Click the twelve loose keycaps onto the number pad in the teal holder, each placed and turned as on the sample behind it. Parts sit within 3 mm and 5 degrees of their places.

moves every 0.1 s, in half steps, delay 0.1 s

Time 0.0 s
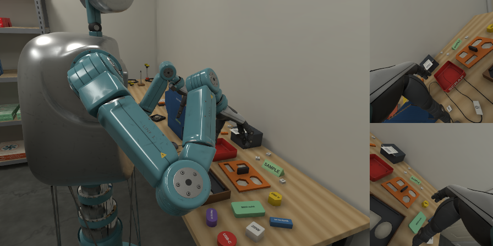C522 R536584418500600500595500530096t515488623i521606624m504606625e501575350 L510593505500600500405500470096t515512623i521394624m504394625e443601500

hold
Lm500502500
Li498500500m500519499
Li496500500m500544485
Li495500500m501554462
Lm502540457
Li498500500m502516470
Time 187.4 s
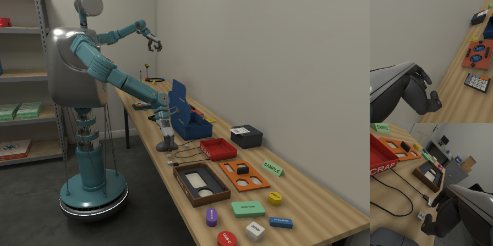C522 R486630491500600496529496404013t518528606i517567608m506544574e418544501 L445550726503600500400503504012t518472606i517434608m507457574e356528750

R503536503e515516515
R500534500
R500526500
R500516500
R499510502
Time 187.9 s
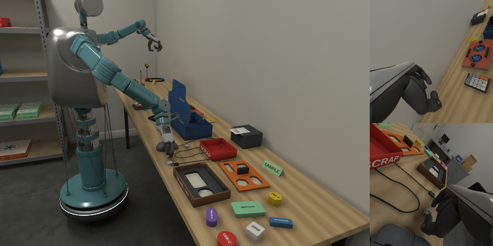C522 R486638491500600496528496404013t518528606i517567608m506544574e421548504 L445550726503600500400503504012t518472606i517434608m507457574e356528750

Rt500503500i500497500
R500502500t500505500i501495500
R501502498
Ri501495500
Ri500495500
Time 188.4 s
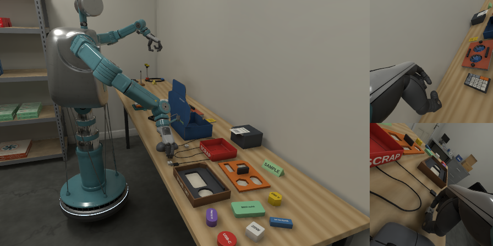C522 R486639491500600496528496404006t518532607i518562608m506544575e422549505 L445550726503600500400503504012t518472606i517434608m507457574e356528750

Rt500498499i500499499
Rt500501498i500498498m500500498
Rm500500497
R500498500t500503499i500496499m500500497
R497494501m500500497
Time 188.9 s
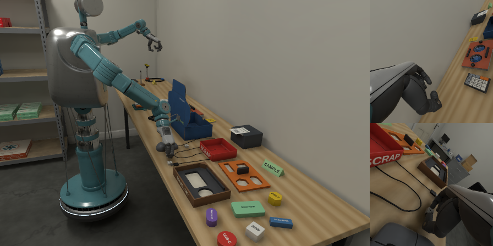C522 R486639491500600496528496404006t518531606i518561607m506544572e421549505 L445550726503600500400503504012t518472606i517434608m507457574e356529750

R497480501500498500500t500504499i501494498m500500497
R495462507501494498500t500505498i501493497m500500497
R488436534501482498500m500500497
R482416564501468498500
R480420591503458499500t500506497m500500497
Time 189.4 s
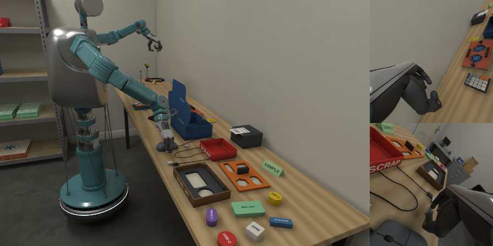C522 R484629496502600497537496407006t518531607i518560608m506544568e415541498 L445550726503600500400503504012t518472606i517434608m507457574e356528750

R476436611503452499500
R473454623503446499500m500500497
R469466628503442499500
R464478628502438501500
R463484627502436501500m500501499
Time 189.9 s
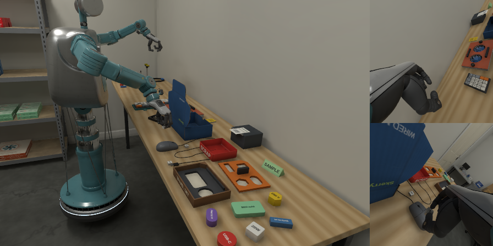C522 R477614527505600499576496435006t518531607i518560608m506544564e410537495 L445550726503600500400503504012t518472606i517434608m507457574e356528750

R460490628502432501500
R458494628502430501500
R456496622502430501500e521506513
R455500620502430501500e525510517
R456502618500430500500
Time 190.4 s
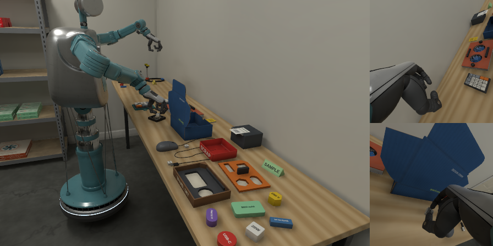C522 R466612561504600502600497493006t518531607i518560608m506545563e415539498 L445550726503600500400503504012t518472606i517434608m507457574e356528750

R454504617500430500500
R456504616502430501500
R455506615502430501500
R455508614500430500500e553522550
R455510615500430500500e559518561
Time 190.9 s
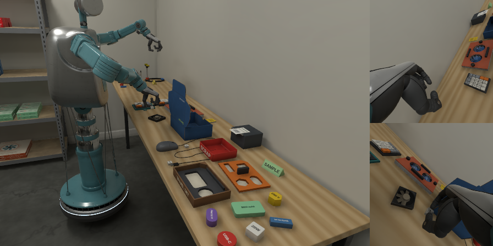C522 R453614592502600504583497555006t518531607i518560608m506545563e426547508 L445550726503600500400503504012t518472606i517434608m507457574e356528750

R454510617500430500500e563518573
R451512618500430500500e564516587
R450514620501432498500e563512599
R451514625501432498500
R451516625500434500500
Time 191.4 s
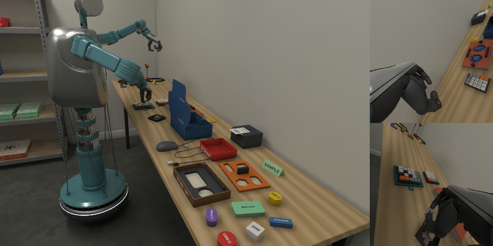C522 R440617624500600503533497594006t518531607i518560608m506545563e443550533 L445550726503600500400503504012t518472606i517434608m507457574e356528750

R451518623500438500500
R451522623501442498500e530482647
R452526621501444498500e515478651
R457532610503452499500e498488640
R464538591503462499500
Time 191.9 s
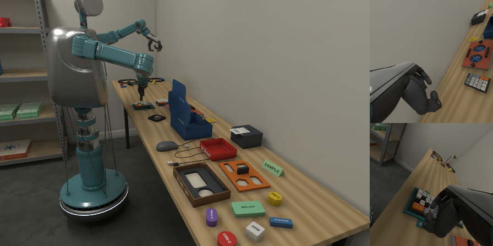C522 R427623657499600503478497598006t518531607i518560608m506545563e449546572 L445550726503600500400503504012t518472606i517434608m507457574e356528750

R476536557501474498500
R487530525500486500500
R495520507502494501500
hold
R500502500
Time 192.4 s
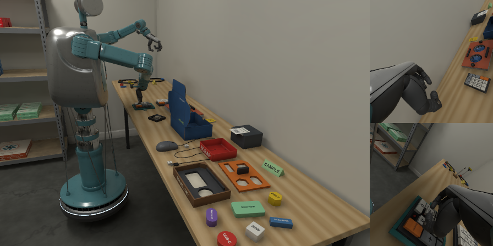C522 R422631667499600503462496593006t518531607i518560608m506545563e446550582 L445550726503600500400503504012t518472606i517434608m507457574e356528750

hold
hold
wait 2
R500506500498504504500
R497512501497508507500
R497514501
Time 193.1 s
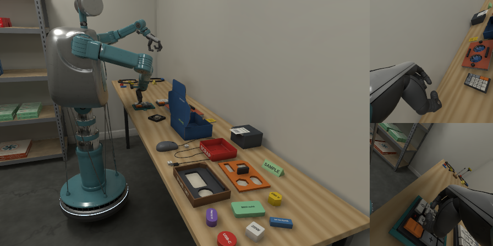C522 R422632667497600503464496593006t518531607i518560608m506545563e445552582 L445550726503600500400503504012t518472606i517434608m507457574e356528750

R500512500
R500510500500502500500
R500508500t500505498i501495498
R500506500t500502499i500498499
Rt500499500i500501500
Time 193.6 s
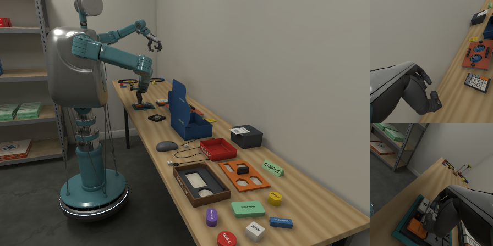C522 R422634668496600502467496594006t517531607i518561608m506545563e445553582 L445550726503600500400503504012t518472606i517434608m507457574e356528750

Rt500498500
Rt500497500i500502500
R500496500t500496501i500503500
R501488498t500502500i500500499m500499511
R504490500502500496500t500503499i500497499
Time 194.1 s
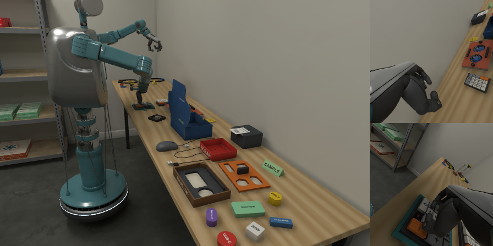C522 R422634668496600502467496594010t517528607i518563608m506545563e445553582 L445550726503600500400503504012t518472606i517434608m507457574e356528750

R504496502502500494500t501506498i501494498m500499505
R502500501502500496500t500500499i500499500m500500503
Rt500500501i500502501
hold
hold
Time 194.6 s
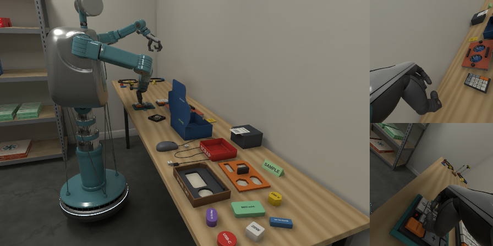C522 R423633668499600503466496594005t518532606i518561608m506543574e445552582 L445550726503600500400503504012t518472606i517434608m507457574e356528750

Rt500504500i500495500
R502502501t500505500
R502504501i501495500
R500504500i501495500
R498504499i501495500e500496506
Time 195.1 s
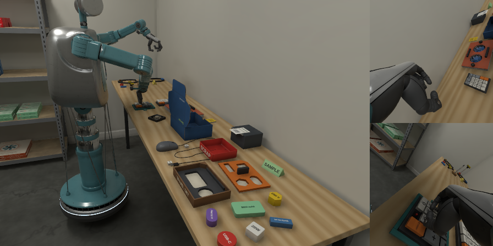C522 R423634668499600503467496594000t518537607i519556608m506543574e445552582 L445550726503600500400503504012t518472606i517434608m507457574e356528750

R500506500t500501500i500495500
R500508500501500498500t500502499
R500512500t500504500
R501518498t500504500
R501522498t500504500
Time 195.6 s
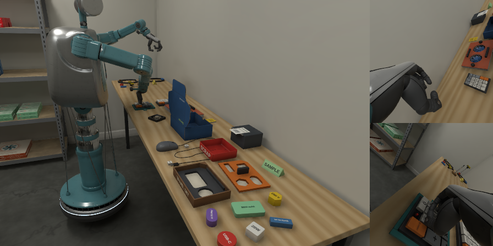C522 R423635668499600504466496594000t518539606i519551607m506543574e445552583 L445550726503600500400503504012t518472606i517434608m507457574e356528750

R501526498t500499500i500499500
R501528498t500502499i500498499m500500499
R500528496t501504499i501496499m500500497
Rt501505499i501496499
Rm500500497
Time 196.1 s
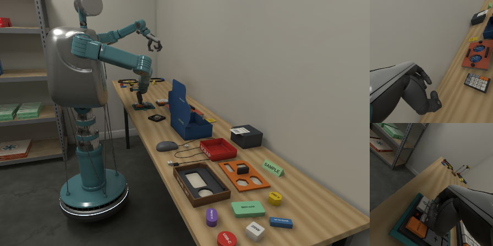C522 R423635668499600505467495594000t518539604i520550605m506543572e445553583 L445550726503600500400503504012t518472606i517434608m507457574e356528750

Rm500500497
R499522493m500500497
R498506495
R499488493m500500497
R504470484t500501500i499500500m501500500
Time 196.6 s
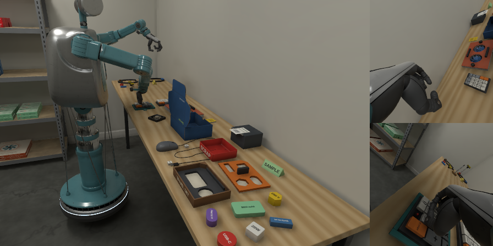C522 R423634668499600503466497594000t518540605i520550606m506543568e445552582 L445550726503600500400503504012t518472606i517434608m507457574e356528750

R514458471500506500500t499494501i498508501m500500504
R526462437500524500500t499489502i498515501m500500506
R539468401500542500500t500489502i498514501m500500503
R544474384500554500500t500493501m500500502
R545480380499560502500t500498499i499503500m500500502
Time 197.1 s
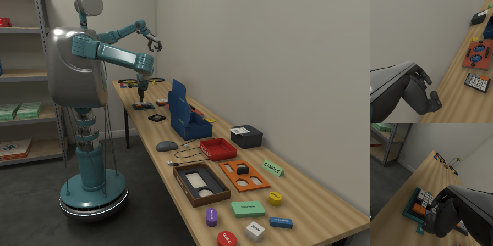C522 R432624645500600504499496600012t517528607i518566608m507543573e449550558 L445550726503600500400503504012t518472606i517434608m507457574e356528750

R543486379500564500500
R543490379500566500500
R543492381500568500500e448510385
R538494386498568499500
R537496390498568499500
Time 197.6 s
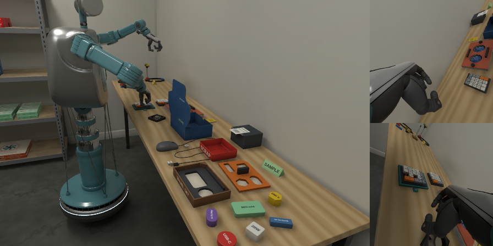C522 R442622617502600503552496586012t517528606i517566608m507543574e436555524 L445550726503600500400503504012t518472606i517434608m507457574e356528750

R536496392500568500500
R536496392500568500500
R536498392500568500500e459478448
R536498392499568502500
R536498392499568502500
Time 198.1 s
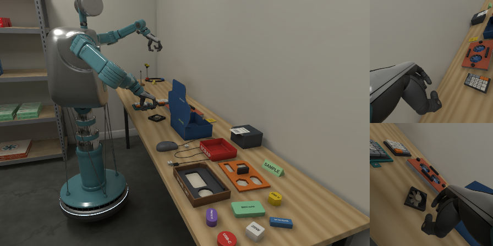C522 R452621587503600502592496538012t517528606i517566608m507543574e423551507 L445550726503600500400503504012t518472606i517434608m507457574e356528750

R534498391498568499500
R537500390498568499500
R538500386498566499500
R538500382498566499500
R537500379500566500500
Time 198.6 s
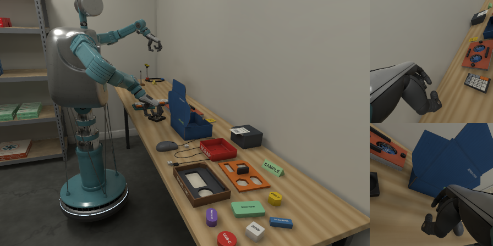C522 R463620553503600499596496471012t517528606i517566608m507543574e415544499 L445550726503600500400503504012t518472606i517434608m507457574e356528750

R540500378500564500500
R540502378500560500500
R540502378500558500500
R540502378498554499500
R538504377497552501500
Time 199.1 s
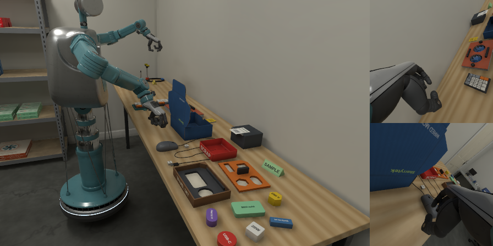C522 R473621524502600498570497429012t517528606i517566608m507543574e410539495 L445550726503600500400503504012t518472606i517434608m507457574e356528750

R538506375497546501500
R538508377500540500500
R538510377500532500500
R537512379498526499500e516504509
R533520388498518499500
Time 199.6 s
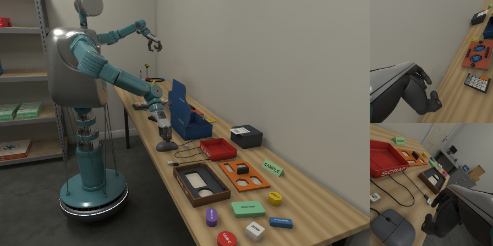C522 R483623490500600497541497409012t517528606i517566608m507543574e412539496 L445550726503600500400503504012t518472606i517434608m507457574e356528750

R528524406498508499500
R516530440498502499500
R509528473
R503518493498500499500
R501508498
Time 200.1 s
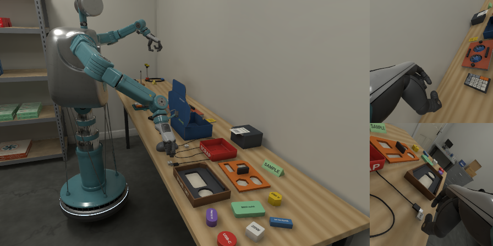C522 R487630476501600497537497407012t517528606i517566608m507543574e415544499 L445550726503600500400503504012t518472606i517434608m507457574e356528750

hold
hold
hold
R503516503
R504532506
R502538505
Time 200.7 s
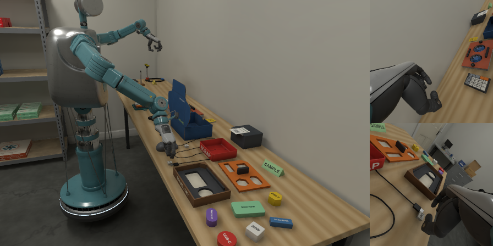C522 R488633477501600497537497407012t517528606i517566608m507543574e417546500 L445550726503600500400503504012t518472606i517434608m507457574e356528750

R500534500
R500526500
R500518500
hold
R500504500t500502500i500497500
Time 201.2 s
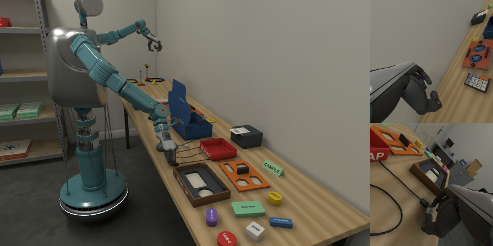C522 R488639477501600496537496407012t517528606i517566608m507543574e419549503 L445550726503600500400503504012t518472606i517434608m507457574e356528750

Rt500505500i500495500
R500504500
R500502500i500495500
Rt500497500i500497500
Rt500499499i500498499
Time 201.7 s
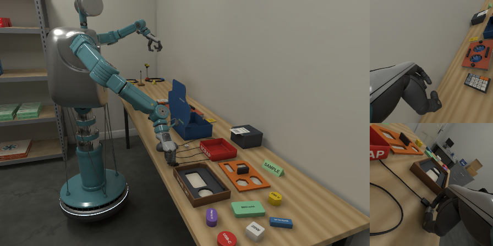C522 R488640477501600496537496407006t517531606i518561608m507543574e419550503 L445550726503600500400503504012t518472606i517434608m507457574e356528750

Rt501501499i501498498m500500497
hold
R500498500t500504499i500497499m500500497
R500494500i500496499m500500497
R499480502t500504498i501495498m500500497
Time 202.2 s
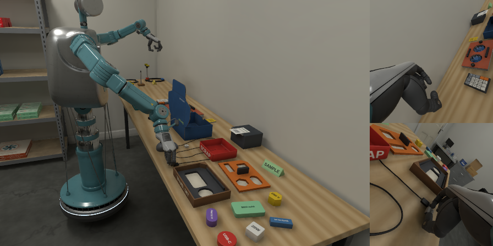C522 R488639477501600496537496407006t518531606i518561608m507543571e419549503 L445550726503600500400503504012t518472606i517434608m507457574e356528750

R497464512t500505498i501494498m500500497
R488446540500498500500t500506497i501493497m500500497
R477438577500494500500
R468448604500486500500m500500497
R465466617500478500500
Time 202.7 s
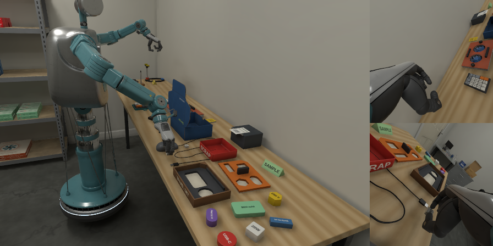C522 R484627488501600496540496408006t518532607i518561608m507543566e413541497 L445550726503600500400503504012t518472606i517434608m507457574e356528750

R462478623502470501500
R459484626502464501500m500501498
R458490628501456503500
R459492626501450503500
R459494626502446501500
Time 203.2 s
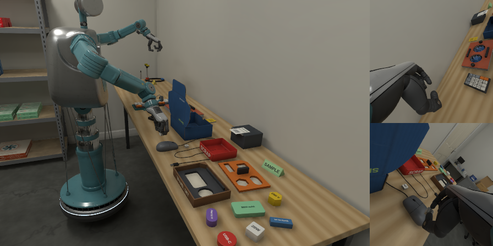C522 R474622521502600497567496426006t518532607i518561608m507544563e411540495 L445550726503600500400503504012t518472606i517434608m507457574e356528750

R460496624500442500500e513512510
R457498625500440500500e519514512
R458498623502438501500
R458500623502436501500
R459500620502434501500
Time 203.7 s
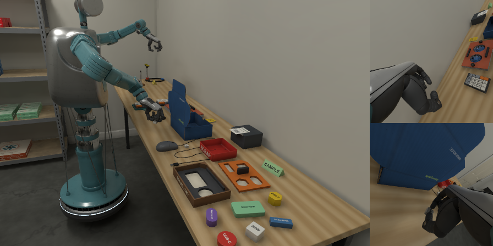C522 R461621558504600499598496479006t518532607i518561608m507544563e415545499 L445550726503600500400503504012t518472606i517434608m507457574e356528750

R461502616501432503500
R460502613499432502500
R461502611500432500500e534522533
R461502610502432501500e537518537
R462502608502432501500e539520542
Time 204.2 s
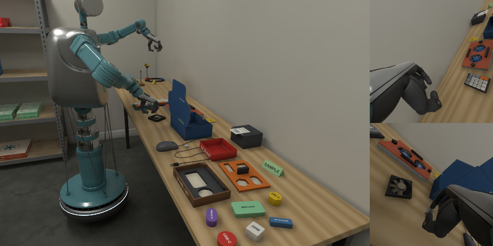C522 R451621585504600500594497535006t518532607i518561608m507544563e424552508 L445550726503600500400503504012t518472606i517434608m507457574e356528750

R462504608502432501500e542520550
R461504610502432501500e545516558
R459506609500432500500e550512568
R458506606500432500500
R461506605502432501500
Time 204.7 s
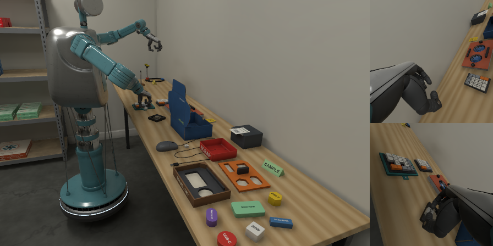C522 R440623615503600502555497584006t518532607i518561608m507544563e436556525 L445550726503600500400503504012t518472606i517434608m507457574e356528750

R461506605502432501500
R458508608500432500500e554476615
R454510611500432500500
R452512612500432500500
R451516603502440501500
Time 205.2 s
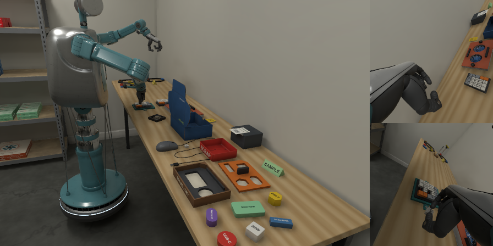C522 R429625644500600503494497600006t518532607i518561608m507544563e449549557 L445550726503600500400503504012t518472606i517434608m507457574e356528750

R456520590502452501500e502470631
R469522561500468500500e492502583
R481520531500484500500e489528532
R490514509e490530502
R496508500500498500500e494520493
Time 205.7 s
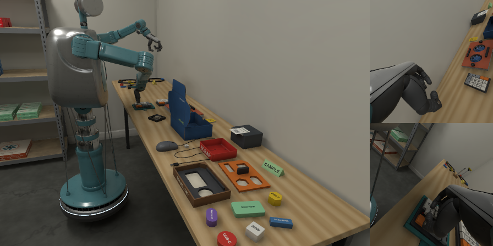C522 R420630661499600503463497593006t518532607i518561608m507544563e447550576 L445550726503600500400503504012t518472606i517434608m507457574e356528750

hold
hold
hold
hold
R500504500501500509500
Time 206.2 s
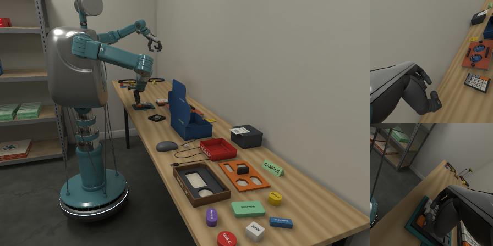C522 R420631661499600503462497593006t518532607i518561608m507544563e447551576 L445550726503600500400503504012t518472606i517434608m507457574e356528750

R500510500501500513500
R500514500501500509500
R500512500
R499510502
R499508502t500504498i501495498
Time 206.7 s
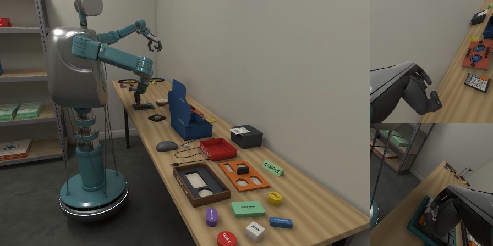C522 R419634661493600504463494593006t518532607i518561608m507544563e446554576 L445550726503600500400503504012t518472606i517434608m507457574e356528750

R500506500t500501499i500498499
Rt500499500i500501500
R500502500t500498500
Rt500497500i500502500
R500494500t500496501i500503500
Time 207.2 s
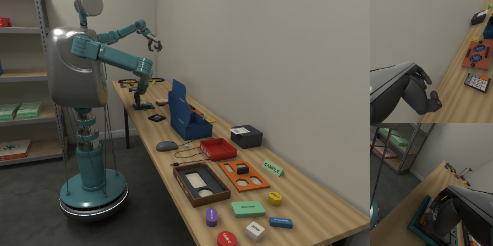C522 R419634661493600504463494593008t518531606i518562608m507544563e446554576 L445550726503600500400503504012t518472606i517434608m507457574e356528750

R501490498t500502501i500499500m500499512
R503492499500500494500t500503500i500496499m500499511
R502496501500500489500t500505498i501494498m500500505
R501498503499500491500t500500499i500500499m499501503
Rt500500501i500502500
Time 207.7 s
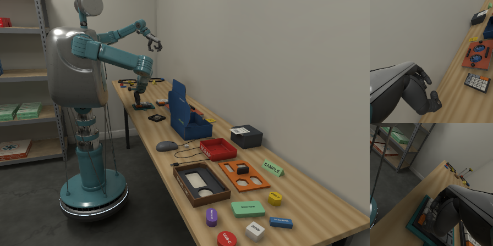C522 R420633661499600503463496593005t518532606i518560607m506544573e447552576 L445550726503600500400503504012t518472606i517434608m507457574e356528750

Rt500500501
Ri500501501
Rt500502500i500498501
R500502500t500505500i500496501
R501504498i500495500
R501504498i501494500
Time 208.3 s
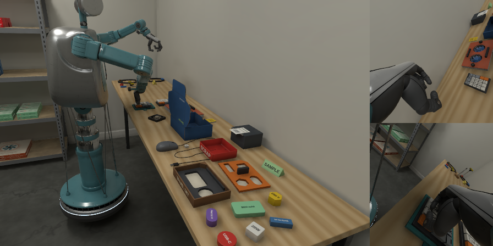C522 R420633661499600503462496593000t518536607i518558608m506544575e447552576 L445550726503600500400503504012t518472606i517434608m507457574e356528750

R500504500i501494500
R500504500i501494500
R500504500t500502499i500496499
R500508500t500503500
R500514500t500504500
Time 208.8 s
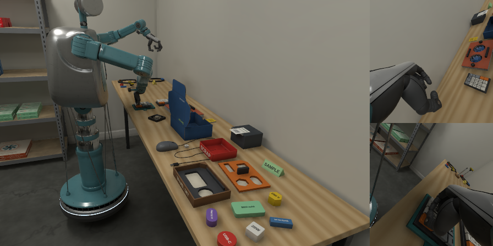C522 R420634661499600503462496593000t518539606i519551607m506544575e446553576 L445550726503600500400503504012t518472606i517434608m507457574e356528750

R500518500t500504500
R499522497t500499500
R500526496t501501499i501498499m500500498
R500528496t501503499i501496499m500500497
R500526494t501504499i501495499m500500497
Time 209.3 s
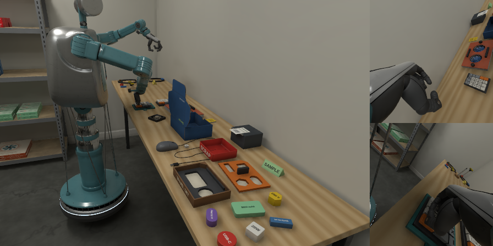C522 R420635662499600504463495593000t518540604i520551605m506544573e446554577 L445550726503600500400503504012t518472606i517434608m507457574e356528750

Rm500500497
Rm500500497
R499526493m500500497
R499522493
R499506493m501500497
R499488491498500499500
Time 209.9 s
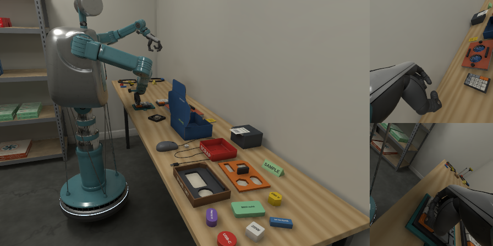C522 R420635662499600504463496593000t518540604i521551606m506544568e446554577 L445550726503600500400503504012t518472606i517434608m507457574e356528750

R503468488500506500500t500501500i499500500m501500500
R511452483501512498500t499494501i498509501m500499505
R528446453500518500500t500489501i498515501m499499507
R545446421500526500500t500489502i498513501m499500506
R555458399500530500500t500493501e505470379
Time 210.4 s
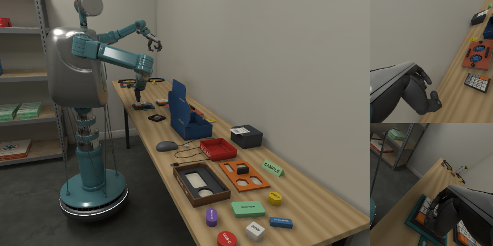C522 R424625654499600504473496596005t518532606i519561608m506543572e449548562 L445550726503600500400503504012t518472606i517434608m507457574e356528750

R554476390500530500500t500497500
R547490396499526502500
R538496408499524502500
R526500433498516499500
R513502458498510499500
